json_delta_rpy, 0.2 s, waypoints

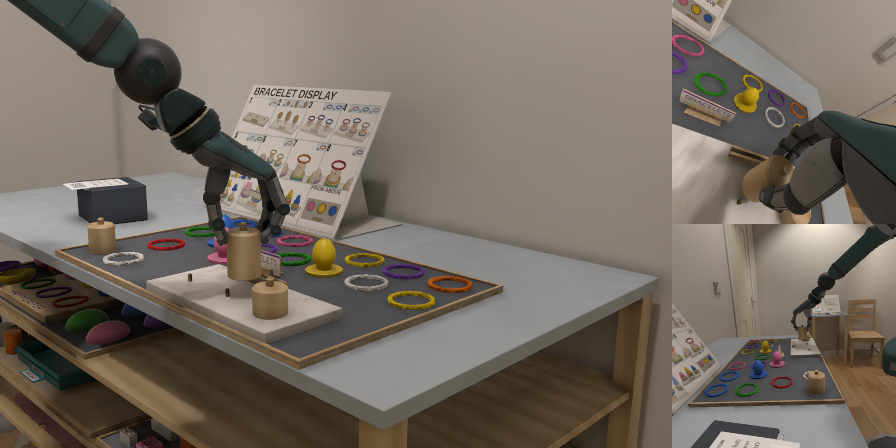R 498 149 907, 0 0 -100, 96 29 0, 36, tips 15 19 124, 24 69 125, 6 71 125. Base. Camera 551 -781 1135, 7 97 -23, 100 -7 0

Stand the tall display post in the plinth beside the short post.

{"arm": {"position": {"x": 0.0, "y": 0.4, "z": 0.0}, "rotation": {"roll": 0.0, "pitch": 0.2, "yaw": 0.0}, "grip": 0.22, "thumb": {"thumb_x": 0.0, "thumb_y": 14.1, "thumb_z": -3.0}, "index": {"index_x": -1.0, "index_y": -7.0, "index_z": -2.0}, "middle": {"middle_x": -0.1, "middle_y": -7.1, "middle_z": -2.1}}, "base": {"forward": -0.1, "left": 0.0, "turn_left": 0.0}}
